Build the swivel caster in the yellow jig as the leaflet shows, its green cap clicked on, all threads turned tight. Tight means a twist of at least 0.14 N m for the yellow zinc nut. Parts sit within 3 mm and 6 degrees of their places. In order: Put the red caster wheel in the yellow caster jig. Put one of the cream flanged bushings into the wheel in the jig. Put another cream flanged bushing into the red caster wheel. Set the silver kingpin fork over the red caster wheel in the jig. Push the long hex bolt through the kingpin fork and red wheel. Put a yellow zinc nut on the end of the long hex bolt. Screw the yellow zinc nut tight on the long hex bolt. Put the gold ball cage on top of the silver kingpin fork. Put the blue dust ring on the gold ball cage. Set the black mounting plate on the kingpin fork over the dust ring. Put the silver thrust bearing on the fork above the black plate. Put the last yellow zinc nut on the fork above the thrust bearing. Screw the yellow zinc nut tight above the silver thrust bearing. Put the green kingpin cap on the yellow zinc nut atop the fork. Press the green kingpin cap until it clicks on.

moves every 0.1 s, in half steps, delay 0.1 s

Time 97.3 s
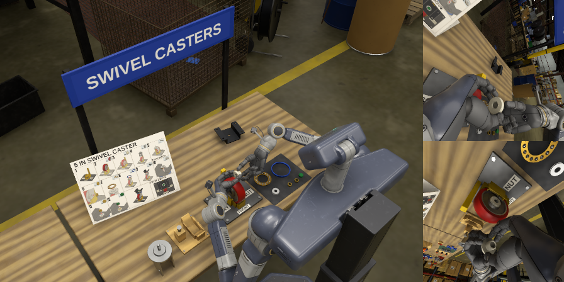C546 R525818509422500438511598486030t515524624i524570625m506570625r490541562l478540556e636813536 L520819505578498562554453430034t515478624i523430625m506429625r491459557l478458552e514841385

R520498514r500500502l500500502 Lr499499499
R538500529503500502500t500495500i500505500m500505500r500500502 L498500496m500507498
R544510531517500514500t500491500i500509500m500509500r500500502 L486504485
R539522525532498527500r500500502l501500501e554526462 L472514478502500501500t500487497i500506499r500498499
R525530513545498534500r500499501e552536451 L463540479505500506500
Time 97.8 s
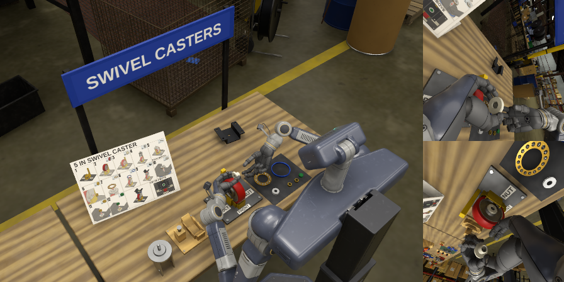C546 R534821516422500437501600499045t515517624i524577625m507577625r490541565l478540558e646816530 L517820503578498562555454430033t515478624i524430625m506429625r490458556l478458551e515840383

R513532502550500537500r500499501e542548437 L461566483508502513500
R507534497552500541500l500499501e535554425 L464582489511502515500t501487497
R506534499552498541500e532556415 L472590495515500518500e527508497
R508534499553498539500e524554407 L485588504517500517500e514504500
R508534499553500539500e520546402 L496580509517500517500e507504507
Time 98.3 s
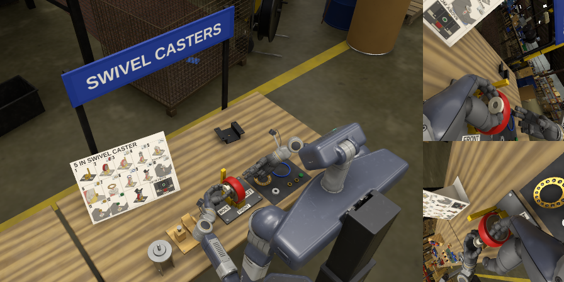C546 R536831516422501437464582545049t515515624i524579625m507579625r490540566l479539560e656831508 L508842501579501562559470425033t515478624i524430625m507429625r490457556l478458551e522842381

R508534499552498541500e514538403 L508558513512500514500e500502507
R507534497553498539500e515522423 L514534512507500507500e495500504
R503538495550500537500e514510444 L510514507e494500501
R502546494543498533500e505510455
R496550492535498527500e492512465
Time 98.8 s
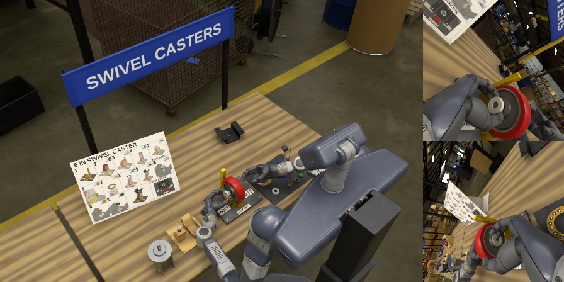C546 R537843516423502437441533574049t515515624i524579625m507579625r490540566l479539560e659837488 L510851504579502562561479423033t515478624i524430625m507429625r490457556l478458551e521842382

R484554484526500518500e485512480
R478544480518500510500e485510494 L501500498
R478520480e491504506
R486504485502500501500e498500510
R494500491
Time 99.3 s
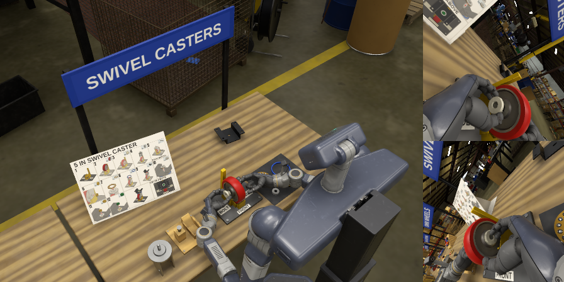C546 R532850512422502437439521576049t515515624i524579625m507579625r490540566l479539560e656839486 L510851504579502562561479423033t515478624i524430625m507429625r490457556l478458551e521842382

hold
hold
hold
R501498498
L503498500
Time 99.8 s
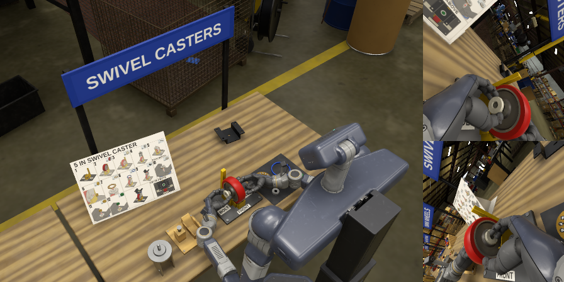C546 R532850512422502437439521576049t515515624i524579625m507579625r490540566l479539560e656839486 L510851504579502562561479423033t515478624i524430625m507429625r490457556l478458551e521842382

Ri499499500 L509498504502498501500e496498499
Ri499499501 L514500508e491496499
L514500508e488496499
L513500506e490498500
hold
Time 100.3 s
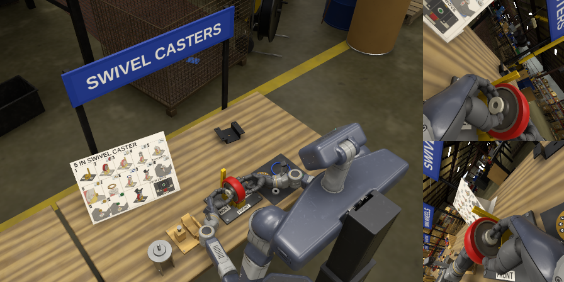C546 R532850512422502437439521577048t515515624i523578626m507579625r490540566l479539560e656839486 L513851506578502562561480424033t515478624i524430625m507429625r490457556l478458551e519842382

hold
Ri500501500 L501498498
Lt502486498
Lt501493499i499503499m500503499
Lt499500500i500501500m500501500
